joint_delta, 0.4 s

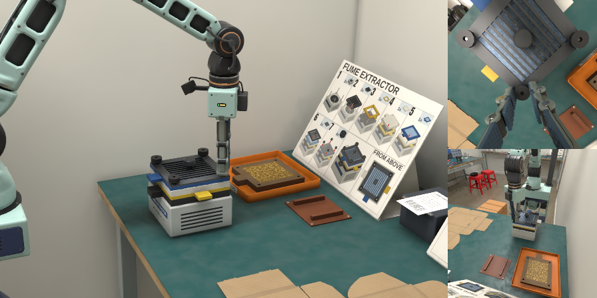R joints -2 28 -3 95 1 56 27, 543 -3 156, 0 0 -100, 48 88 0, 25. Torso joints 325. Base. Camera -48 -1366 806, 37 85 -38, 92 -39 1

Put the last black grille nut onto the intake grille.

R416506389498567506965492 B500500500
